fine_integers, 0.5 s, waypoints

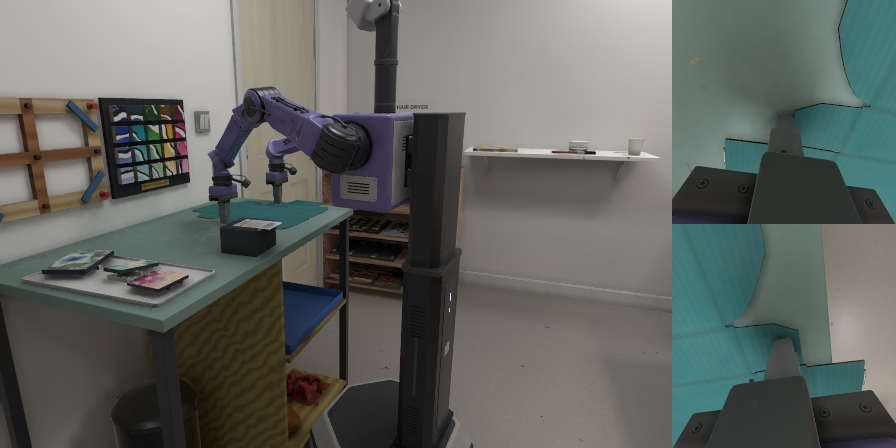R 632 -261 15, 1 -1 -100, 9 -100 1, 0. L 600 83 12, 0 1 -100, 9 -100 -1, 0. Base. Camera -457 1162 383, 48 -84 -26, -87 -49 0
63200,-26059,1483,31322,1413,118,0,60037,8253,1207,-31289,-1359,1,0,0,0,0

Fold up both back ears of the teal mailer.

63234,-26062,672,31388,1450,-4,0,60317,6470,4208,-31396,-1359,54,0,1,0,-11
